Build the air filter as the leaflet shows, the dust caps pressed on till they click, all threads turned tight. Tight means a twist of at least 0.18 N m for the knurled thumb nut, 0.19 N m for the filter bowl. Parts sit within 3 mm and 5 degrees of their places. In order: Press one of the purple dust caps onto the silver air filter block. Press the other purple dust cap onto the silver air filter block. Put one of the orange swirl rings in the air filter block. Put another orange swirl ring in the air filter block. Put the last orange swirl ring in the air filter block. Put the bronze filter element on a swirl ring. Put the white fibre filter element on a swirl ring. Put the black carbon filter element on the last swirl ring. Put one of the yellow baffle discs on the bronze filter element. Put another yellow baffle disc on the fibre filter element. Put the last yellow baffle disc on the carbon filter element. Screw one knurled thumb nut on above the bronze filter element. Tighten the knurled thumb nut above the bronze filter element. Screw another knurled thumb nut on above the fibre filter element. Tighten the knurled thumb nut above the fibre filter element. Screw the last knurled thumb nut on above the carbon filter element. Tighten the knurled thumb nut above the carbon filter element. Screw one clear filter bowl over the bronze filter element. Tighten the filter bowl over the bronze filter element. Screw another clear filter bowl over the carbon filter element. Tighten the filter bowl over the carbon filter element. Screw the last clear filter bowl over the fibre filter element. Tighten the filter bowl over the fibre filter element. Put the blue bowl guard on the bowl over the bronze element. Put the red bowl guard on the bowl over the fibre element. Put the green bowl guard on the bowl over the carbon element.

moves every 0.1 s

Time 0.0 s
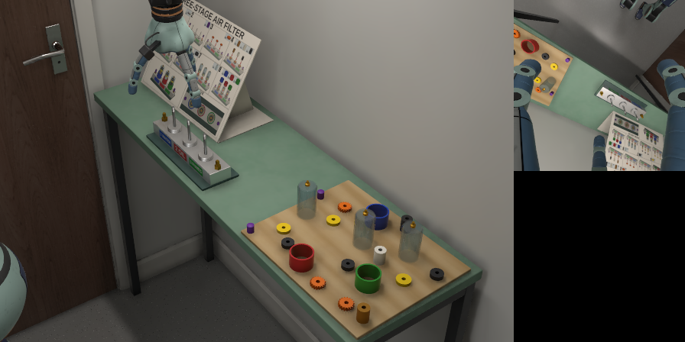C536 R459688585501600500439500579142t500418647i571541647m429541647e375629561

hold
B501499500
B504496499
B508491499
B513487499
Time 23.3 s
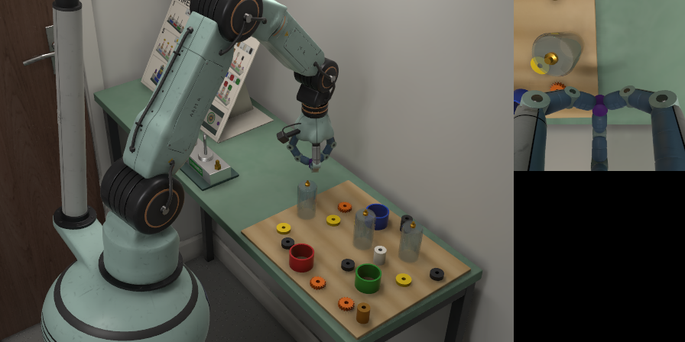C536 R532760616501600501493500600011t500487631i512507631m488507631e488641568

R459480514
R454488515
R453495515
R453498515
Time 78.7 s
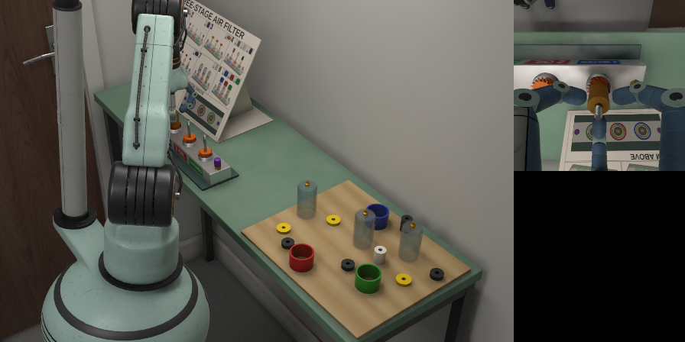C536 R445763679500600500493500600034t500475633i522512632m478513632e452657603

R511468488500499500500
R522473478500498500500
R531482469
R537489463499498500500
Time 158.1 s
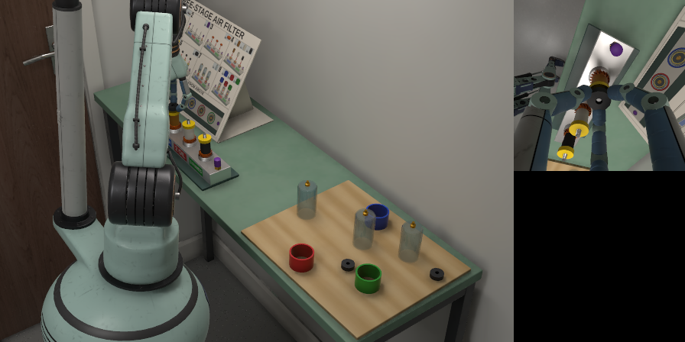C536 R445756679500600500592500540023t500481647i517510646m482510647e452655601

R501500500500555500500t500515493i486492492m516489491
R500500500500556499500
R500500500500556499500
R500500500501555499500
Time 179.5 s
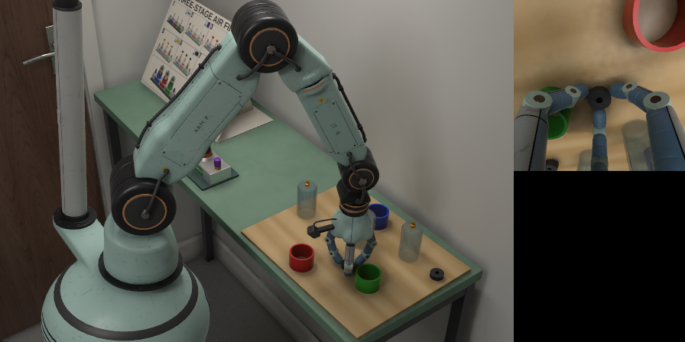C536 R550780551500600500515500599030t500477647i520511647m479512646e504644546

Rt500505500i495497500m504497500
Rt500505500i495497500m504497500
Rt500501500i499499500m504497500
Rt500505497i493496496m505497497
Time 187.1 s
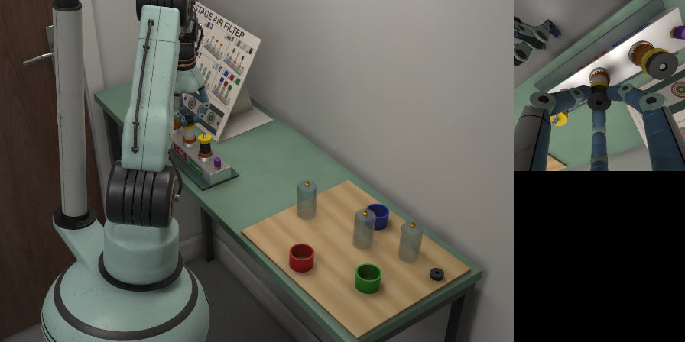C536 R456756662500600500557501582023t500480646i516509646m482510646e458645590

R500501501501555500500i484493492
R500501501501556500500
R500501501500555500500
R500501501500556499500
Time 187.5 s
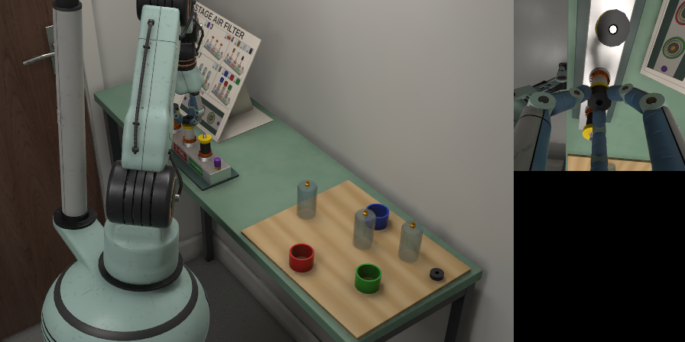C536 R456756662499600500599501512023t500481646i516509646m482510646e458645590

R501501501500555499500
R501501501500555500500
R500501501500555500500
R500501501500556499500
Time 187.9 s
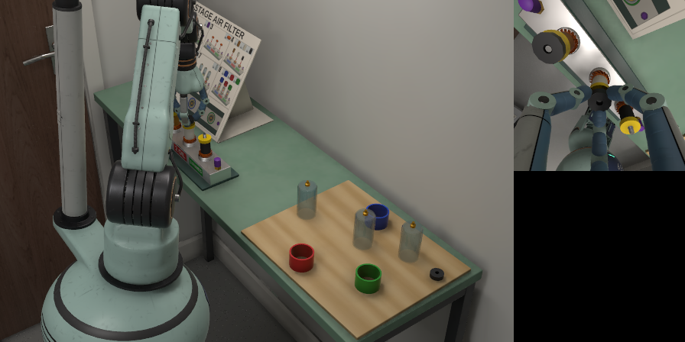C536 R456756663500600501576501435023t500481646i516510646m482511646e458645590

R500501500500556499500
R500501500500551499500
R500501500500532500500
R500501500500511500500
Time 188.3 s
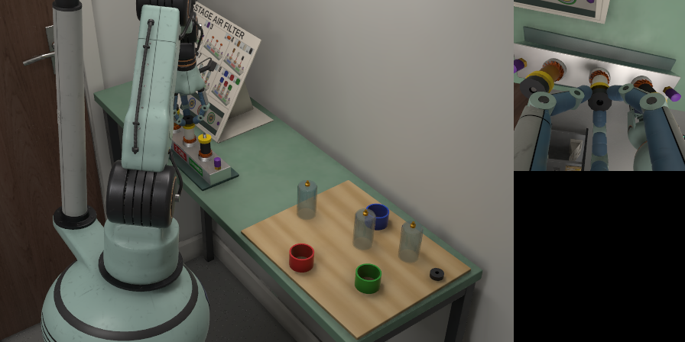C536 R456756663500600501526501403023t500481646i516510646m482511646e458645590

hold
Ri484492492m516491492
Rt500509496i487494494m513493494
Rt500503499i496498498m504498498
R500501501500497500500t500499500i501501500m499500500
R500500500499489500500t500497500i502501500m497501500
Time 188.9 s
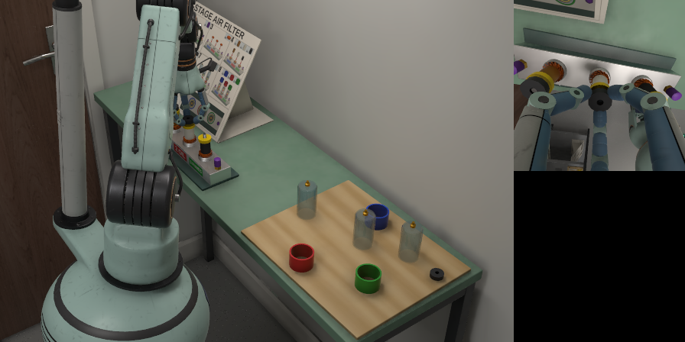C536 R456756663500600501526501404025t500480646i517511647m481512646e458645590

R500500500499478500500t500496500i503502500m497501500
R500500500500463501500t500497500
R500499499500449501500
R500499499500444500500t500499500i502501500
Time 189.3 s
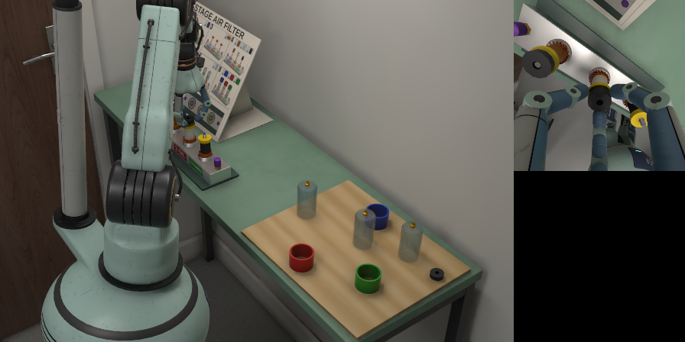C536 R456756662500600500571500430032t500477646i520512647m478512646e458645590

R500500500500442500500t500499500
R500500500500442501500t500499500i502500500
R500500500500442501500t500499500
R500500500500441500500t500499500
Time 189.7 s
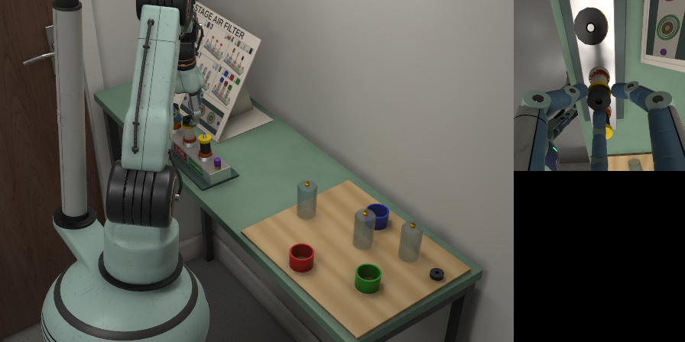C536 R456756662500600500600500509034t500475646i522513647m478513646e458645590

R500500500500442500500
R500500500499442501500
R500500500499442501500
R500500500500441500500
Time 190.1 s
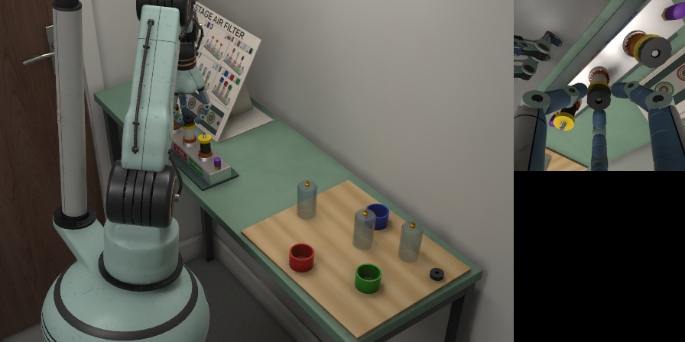C536 R456756662500600500557500582034t500475646i522513647m478513646e458645590

R500500500500442500500
R500500500500442501500
R500500500500441501500
R500500500500443500500
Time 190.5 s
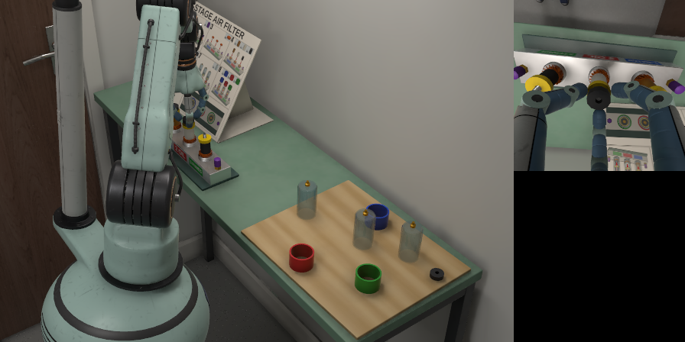C536 R456756662500600500483500599034t500475646i522513647m478513646e458645590

R500500500500443500500
R500500500500442501500
R500500500500441501500
R500500500500442500500
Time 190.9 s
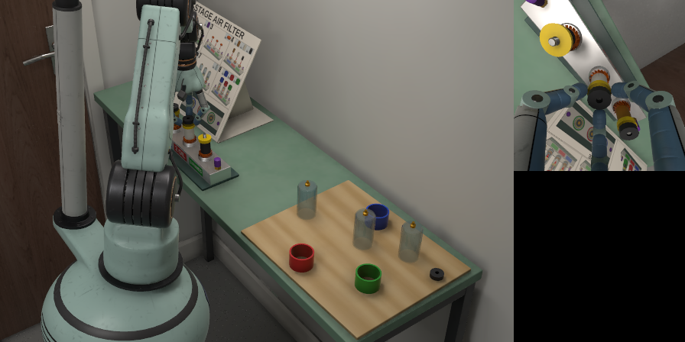C536 R456756662500600500409500542034t500475646i522513647m478513646e458645590

R500500500500441500500
R500500500500443500500
R500500500500443500500
R500500500500442500500
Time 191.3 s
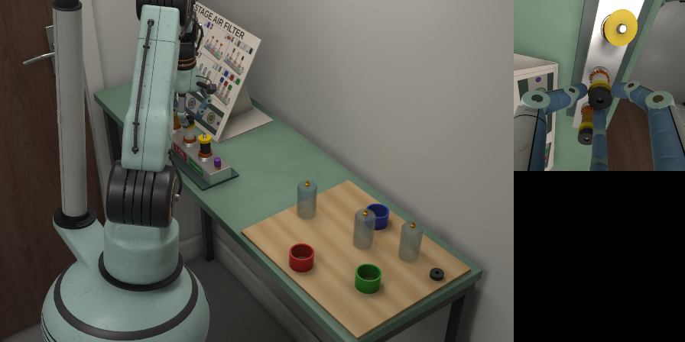C536 R456756662500600500410500457034t500475646i522513647m478513646e458645590

R500500500500442501500
R500500500500442501500
R500500500500446500500
R500500500500467500500
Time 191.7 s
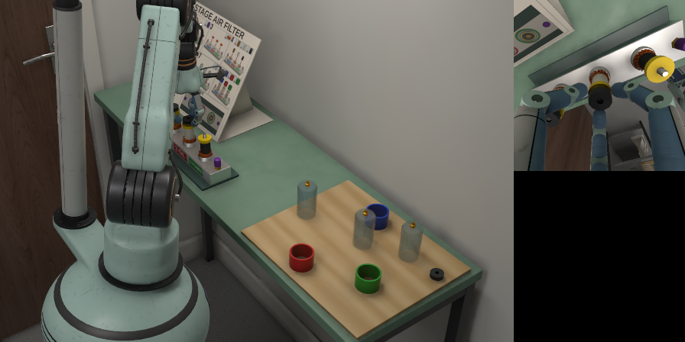C536 R456756662500600500473500404034t500475646i522513647m478513646e458645590

R500500500500488500500
hold
hold
Rt500504500i495498500m503498500
hold
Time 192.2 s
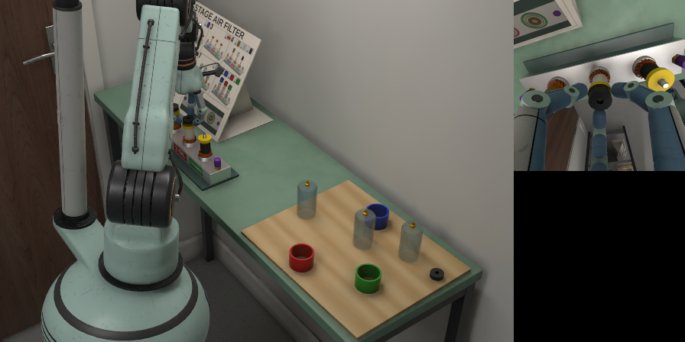C536 R456756662500600500483500401033t500476646i521512647m479512646e458645590

Rt500504500i495497500m503498500
Rt500504500i500499499m503498500
Rt500504500i500500499m499500500
Rt500504500
Rt500503498i492496497m506497497
Rt500507496i486492494m513493495
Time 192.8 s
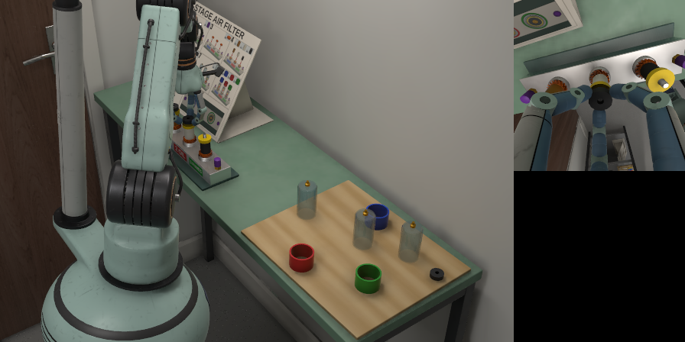C536 R456756663500600500483500401026t500481647i519512646m480511646e458645590

R500500499500504500500t500511494i481489491m517490492
R500500500500523500500i483489491
R500500500500544500500i484490492
R500500500500553500500
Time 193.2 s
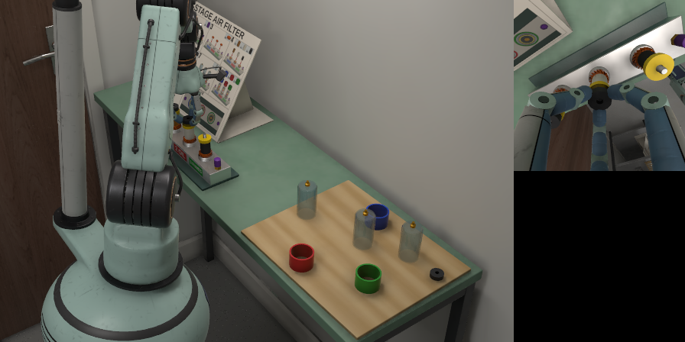C536 R456756662500600500452500412023t500481646i518510646m483510646e458645590

R500500500500555499500t500512495
R500500500500556499500m514491493
R500500500500557500500
R500500500500556500500
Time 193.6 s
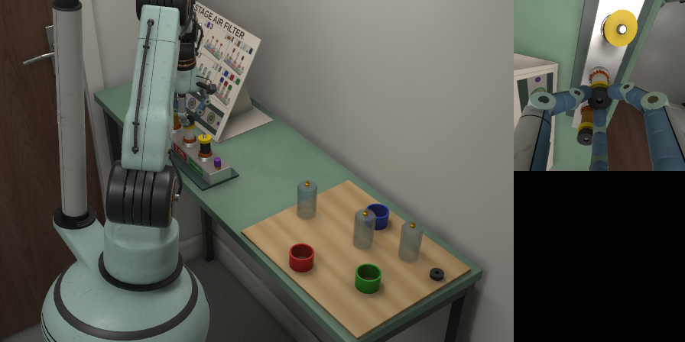C536 R456756662500600500403500477023t500481646i518509646m483510646e458645590

R500500500500556499500
R500500501500556499500
R500500501500556500500
R500500500500555500500
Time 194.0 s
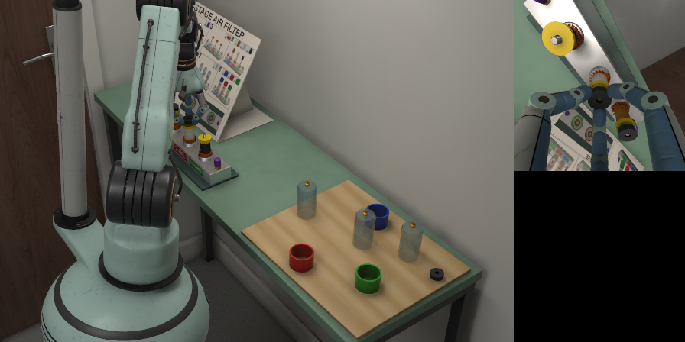C536 R456756662500600500418500557023t500481646i518509646m483510646e458645590

R500500500500555500500i483493492m513491493
R500500500500555500500
R500500500500555499500
R500500501500556499500
